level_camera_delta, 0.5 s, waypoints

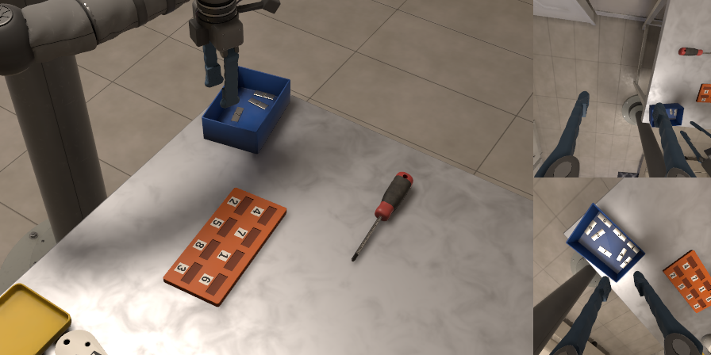R -93 960 1126, -1 100 1, 48 1 -88, 46. L 242 784 1292, 0 100 0, -61 0 -79, 124. Camera 1886, -1 73 69, 100 2 0

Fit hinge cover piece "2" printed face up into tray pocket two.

R558536594500452499500 L500500500500500500500
